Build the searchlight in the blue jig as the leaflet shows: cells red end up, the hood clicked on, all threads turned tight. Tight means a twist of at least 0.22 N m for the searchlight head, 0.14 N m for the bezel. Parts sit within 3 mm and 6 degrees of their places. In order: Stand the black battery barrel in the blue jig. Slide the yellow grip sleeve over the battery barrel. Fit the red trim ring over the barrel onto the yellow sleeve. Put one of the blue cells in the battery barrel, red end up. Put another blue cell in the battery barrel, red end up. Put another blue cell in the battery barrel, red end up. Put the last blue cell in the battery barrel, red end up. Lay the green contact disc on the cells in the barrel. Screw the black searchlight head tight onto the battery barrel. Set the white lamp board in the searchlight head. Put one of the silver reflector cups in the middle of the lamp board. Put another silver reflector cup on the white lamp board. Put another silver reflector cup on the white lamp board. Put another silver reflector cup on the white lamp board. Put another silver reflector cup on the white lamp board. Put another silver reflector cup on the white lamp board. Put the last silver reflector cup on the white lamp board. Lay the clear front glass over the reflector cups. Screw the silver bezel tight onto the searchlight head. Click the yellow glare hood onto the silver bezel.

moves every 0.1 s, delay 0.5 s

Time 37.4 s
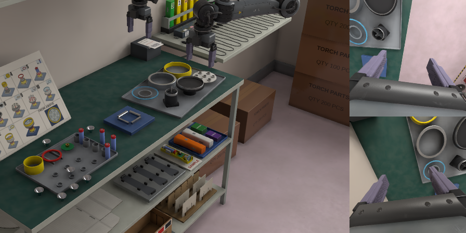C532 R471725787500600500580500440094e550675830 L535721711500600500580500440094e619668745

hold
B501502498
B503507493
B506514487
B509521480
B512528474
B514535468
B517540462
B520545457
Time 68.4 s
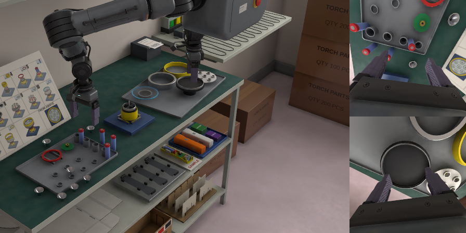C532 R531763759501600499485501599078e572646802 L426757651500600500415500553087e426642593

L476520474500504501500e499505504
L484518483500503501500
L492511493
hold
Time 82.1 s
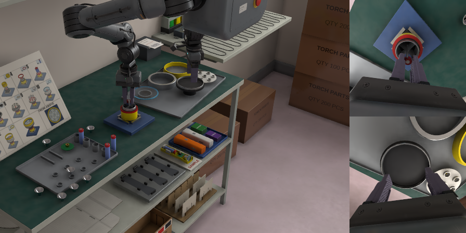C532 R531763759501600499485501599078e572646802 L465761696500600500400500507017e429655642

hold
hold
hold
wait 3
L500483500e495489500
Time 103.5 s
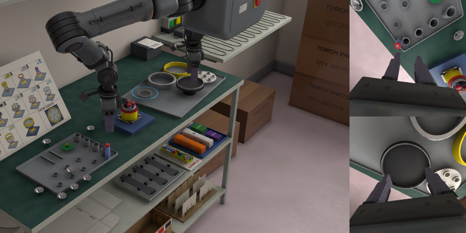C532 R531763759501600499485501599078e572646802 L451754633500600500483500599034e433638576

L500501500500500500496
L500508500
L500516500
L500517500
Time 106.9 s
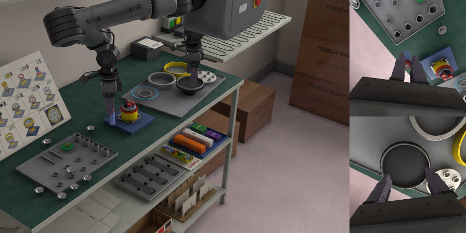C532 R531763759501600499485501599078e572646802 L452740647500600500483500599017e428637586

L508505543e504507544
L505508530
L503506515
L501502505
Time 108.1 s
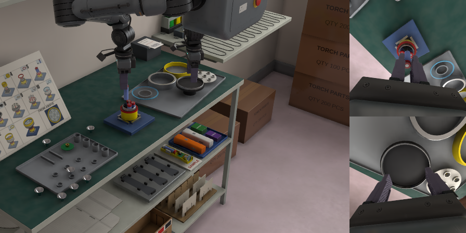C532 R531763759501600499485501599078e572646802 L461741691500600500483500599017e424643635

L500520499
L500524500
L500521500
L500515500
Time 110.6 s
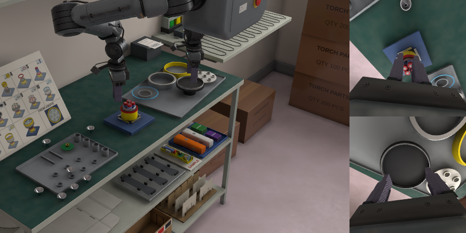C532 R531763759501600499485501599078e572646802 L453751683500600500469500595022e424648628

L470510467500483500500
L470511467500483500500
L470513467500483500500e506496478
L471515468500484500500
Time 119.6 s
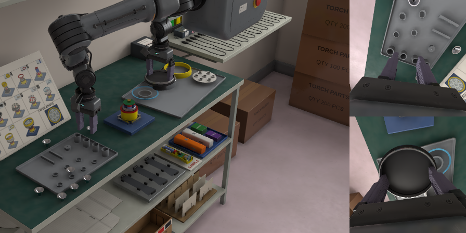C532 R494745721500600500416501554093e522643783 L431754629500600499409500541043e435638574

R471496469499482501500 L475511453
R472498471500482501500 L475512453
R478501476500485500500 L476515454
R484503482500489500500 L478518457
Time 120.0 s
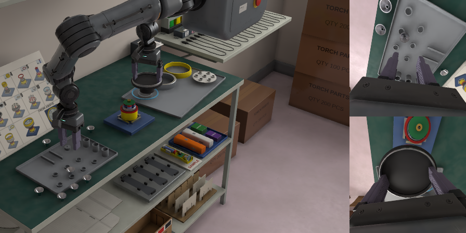C532 R481742708501600500404501528093e509641770 L419757609500600500409500541043e442634563

R492503492 L483520468e491509511
R498501498 L489519479
R500500501500500500500 L494512492
hold
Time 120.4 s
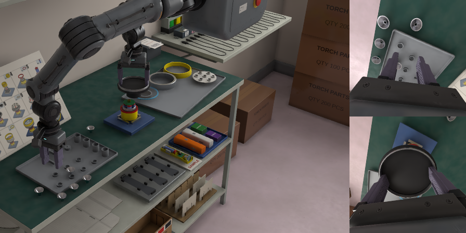C532 R469741695501600499400501501093e500639756 L408762588500600500409500541043e445634560

L500500499
hold
R500501501
R501509500
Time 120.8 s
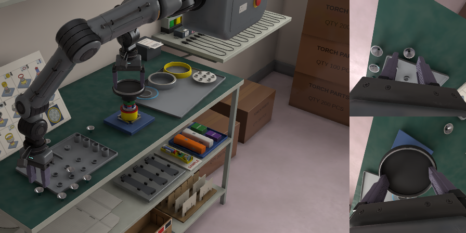C532 R465742692501600500400501494093e497639749 L401771575500600500409500541043e442639565

R501517500
R501518499
R500516500
R500513500
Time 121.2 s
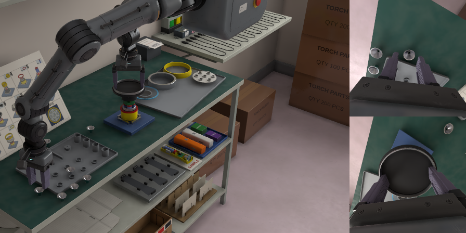C532 R465742692501600499400501494093e497639749 L401771575500600500409500541043e442639565

R500509500
R500505500
hold
hold
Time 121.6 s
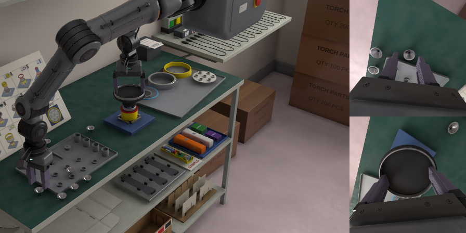C532 R466749692501600499400501494093e498643748 L401771575500600499409500541043e442639565

hold
R500501500500521500500
R500501500500543500500
R500501500500551499500
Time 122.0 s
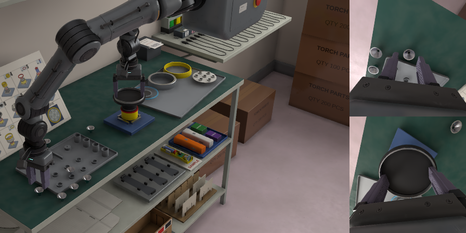C532 R466752692500600500400500494093e498645747 L401771575500600500409500541043e442639565

R501501500500552499500
R501501500500552500500
R501501500500552500500
R501501501500552499500e503506502
R500501501500552499500e501502501
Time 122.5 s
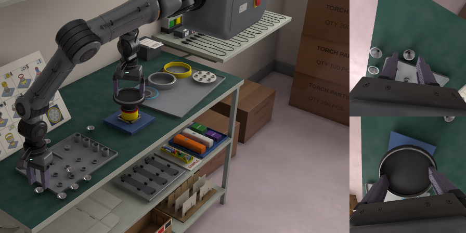C532 R466752692500600500403500525093e499648748 L401771575500600499409500541043e442639565

R501501501500551499500e501501501
R501501501500551500500e500499501
R501501501500551500500e500501500
R500501501500552499500e499500499
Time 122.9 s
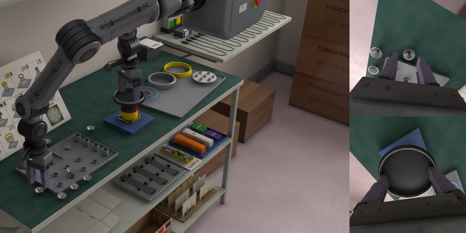C532 R466752692500600500449500586093e503656749 L401771575500600500409500541043e442639565

R500501501500552499500e500500500
R501501501501551499500e500500499
R501500501501551499500e499499499
R501500501501551499500e500501499
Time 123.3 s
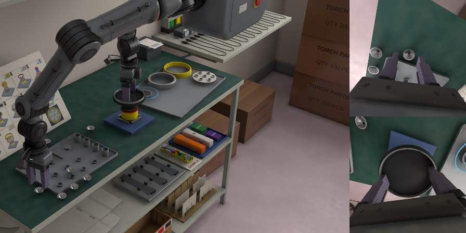C532 R466752692500600499524501597093e503656749 L401771575500600500409500541043e442639565

R501500501501551499500e500502498
R501500501501551499500e501502499
R501500501500552499500e499499499
R501500500500552499500e499499499
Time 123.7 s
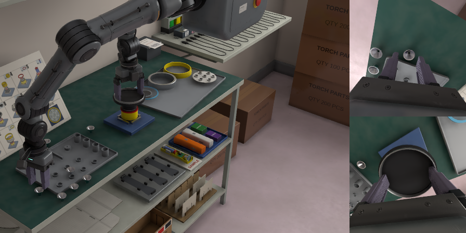C532 R466752692500600499586500551093e503656749 L401771575500600499409500541043e442639565

R501500500500551499500e499500499
R500500500500551499500e499499499
R500500500500551499500e500501499
R500500500500551499500e500499500
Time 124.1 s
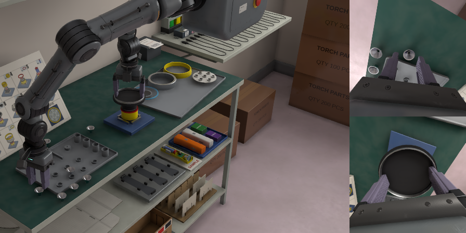C532 R466752692500600499597500476093e503657749 L401771575500600499409500541043e442639565

R501500500500551499500e501502500
R501500500500548500500
R501500500500530500500
hold
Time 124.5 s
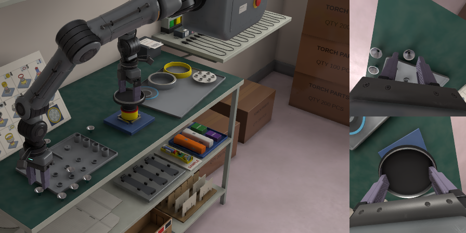C532 R466752692500600499552499414093e503656749 L401771575500600499409500541043e442639565

R500500501500501499500
hold
hold
R501500500500500500490
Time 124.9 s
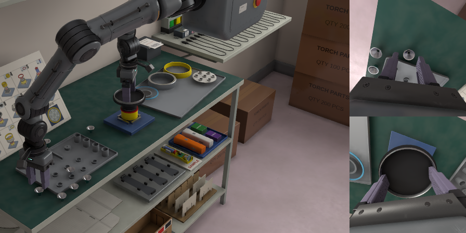C532 R466752692500600499479499402093e504658749 L401771575500600499409500541043e442639565

hold
hold
hold
hold
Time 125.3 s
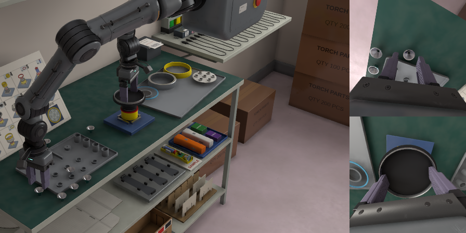C532 R466752692501600499470499405093e504659749 L401771575500600499409500541043e442639565

hold
R499499500500497500500
R500499500500478500500
R500500500500458501500
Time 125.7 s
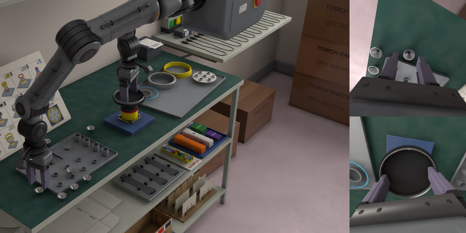C532 R466752692501600499470499405083e504659749 L401771575500600500409500541043e442639565

R500500500500449501500e492482499
R500500500500447500500
R499499500500447500500
R500500500499447500500
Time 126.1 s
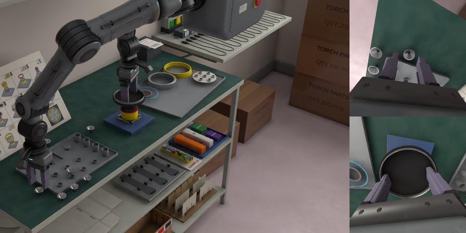C532 R466752692501600499483499401083e504658749 L401771575500600499409500541043e442639565

R500500500499447500500e492480495
R500499500500448500500
R500499500500448501500e496491497
R500500500499447501500e500498502
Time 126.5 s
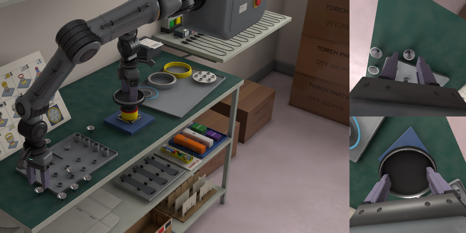C532 R466752692501600500550499413083e501652749 L401771575500600500409500541043e442639565

R501500501500447500500e500500500
R500499500500447500500e500501499 L500500500501500500500
R500500499500448500500e502503502
R500500500500448501500e500499500
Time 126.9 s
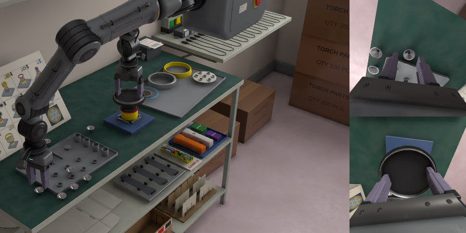C532 R466752692501600500597499476083e498644746 L401771575500600500409500541043e442639565

R500500500499447500500e499498499 L500500501
R499500500499447500500e500501500
R500500501500447501500e500499501
R500500500500447501500e499498499
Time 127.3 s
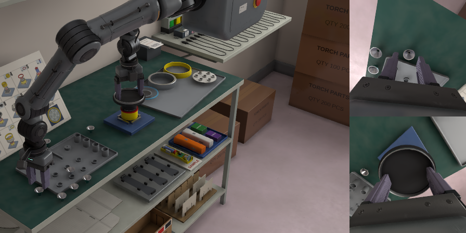C532 R466752692501600499585500553083e497644747 L401771575500600500409500541043e442639565

R500499500500447500500e500500500
R500499500500448500500e501502501
R500500500499448500500e500500500
R500500500499447500500e500500500
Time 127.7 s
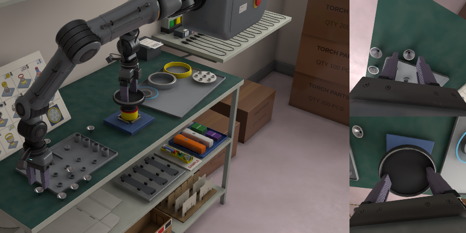C532 R466752692500600499511501599083e497644747 L401771575500600500409500541043e442639565

R500500500500447501500e500501500
R500500500500447501500e500498501
R500500500500447500500e500499500
R500499500500447500500e500501500
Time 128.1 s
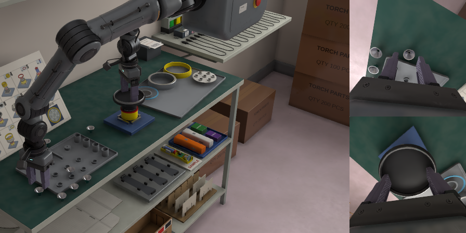C532 R466751692501600500445501583083e497644747 L401771575500600500409500541043e442639564

R500500500499447500500e499498499
R500500500499451500511
R500500500500470500500
R500500500500489500500
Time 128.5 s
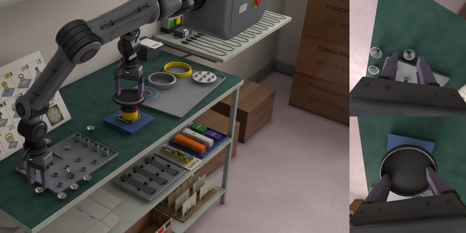C532 R466751692500600500402500517083e497643747 L401771575500600500409500541043e442639565

hold
hold
hold
R500500500500504500500
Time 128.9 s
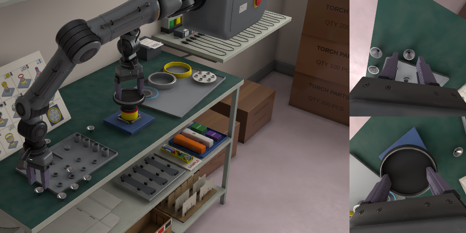C532 R466751692500600499415500447083e497641746 L401771575500600500409500541043e442638565

R500500500500523500500
R500500500501543500500
R500500500501551500500
R500500500500553500500
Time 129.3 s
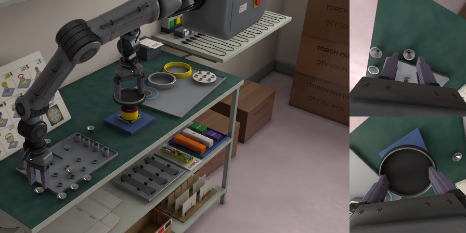C532 R466751692501600499418500443093e496640745 L401771575500600500409500541043e442639565

R500500501500553500500
R500500500500553500500
R500499500500552500500
R500500500500552500500e505512502
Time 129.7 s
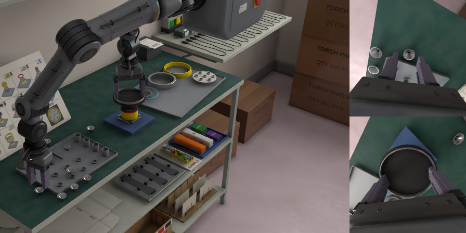C532 R466752692501600500401501483093e498644746 L401771575500600500409500541043e442639565

R500500501500553499500e503507501
R500499501500553499500e501503500
R500499501501553500500e501502500
R500499500501552500500e499499499
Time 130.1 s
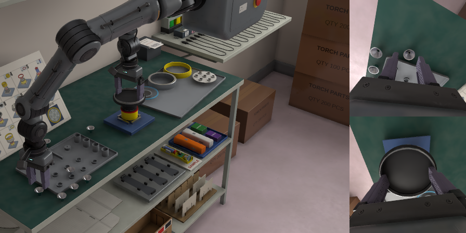C532 R466752692500600499420501560093e501652749 L401771575500600500409500541043e442639565

R500499501501552499500e499499499
R500499501501553499500e499499499
R501499501501553499500e499498499
R501499501501552500500e500500499
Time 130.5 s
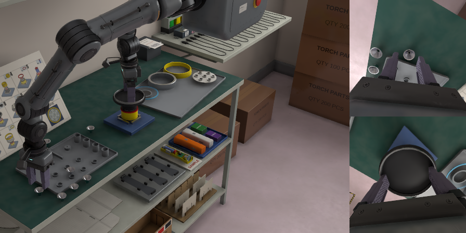C532 R466752692501600499487501599093e503656750 L401771575500600500409500541043e442639565

R501499501501552499500e499499499
R501500501501553499500e499500498
R501499501501553499500e499499498
R501499501501553499500e498498498
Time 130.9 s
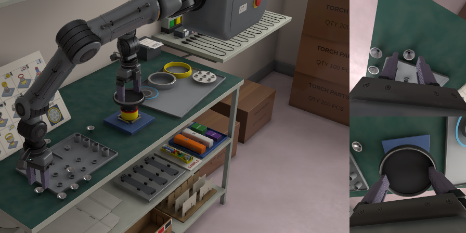C532 R466752692500600499562501578093e503656750 L401771575500600500409500541043e442639564

R501499500501553498500e499500498
R501500500500552498500e499499498
R501500500500552499500e500500499
R501500500500553499500e500500500
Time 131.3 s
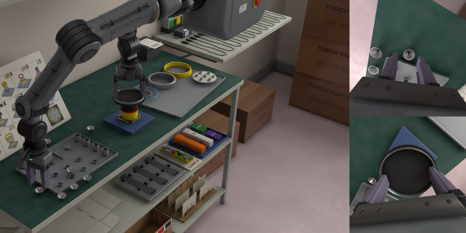C532 R466752692500600499600500510093e503656750 L401771575500600500409500541043e442639565

R501500500500553499500e499499499
R501500500500553499500e500501499
R500500500500553499500
R500500500500549499500
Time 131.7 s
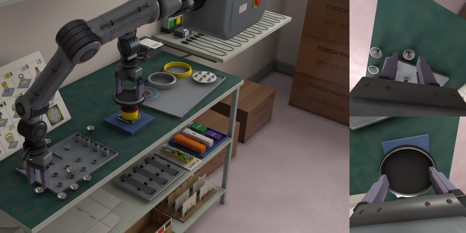C532 R466752692500600499576500436093e503656750 L401771575500600500409500541043e442639565

R501500500499530500500
R501499500499511500500
hold
R500500500
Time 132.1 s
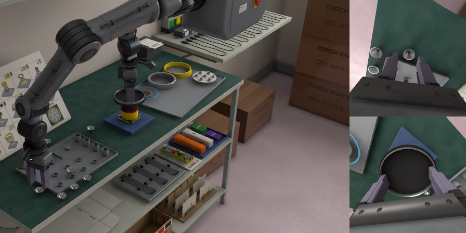C532 R466752692500600500506500400093e503656749 L401771575500600500409500541043e442639565

R500500500500499500490
hold
hold
hold
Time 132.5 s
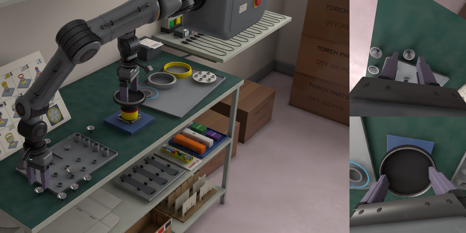C532 R466752692500600499469499405093e505660750 L401771575500600500409500541043e442639565

hold
hold
R500500500500497500500
R500500500500478500500e495491499
R500500499500458500500
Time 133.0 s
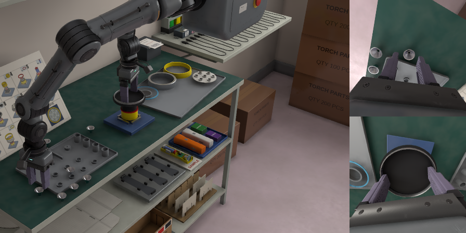C532 R466752692500600499470499405083e505660750 L401771575500600500409500541043e442639565

R499499500500449500500
R500500500500447500500
R501500500500447500500e493482499
R500500500499447500500
